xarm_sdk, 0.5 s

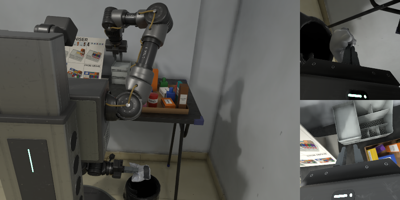R 552 -168 899, 57 -3 -82, -5 -100 0, 22. L 211 -296 392, 5 -99 -10, -33 -11 94, 2. Base. Camera -674 -302 1193, 91 -5 -41, -2 -100 6
right.set_servo_cartesian([552.4, -167.5, 899.3, 179.9, -34.9, -2.9])
right.set_gripper_position(171)
left.set_servo_cartesian([210.8, -296.4, 391.6, 96.2, -19.5, 0.6])
left.set_gripper_position(13)
base.move(0.0, 0.0, 0.0)

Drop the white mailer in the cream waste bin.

right.set_servo_cartesian([552.4, -167.4, 899.3, 179.8, -34.9, -2.8])
left.set_servo_cartesian([212.6, -311.3, 388.0, 96.3, -19.5, 0.6])
left.set_gripper_position(322)
base.move(-0.1, 0.0, 0.0)
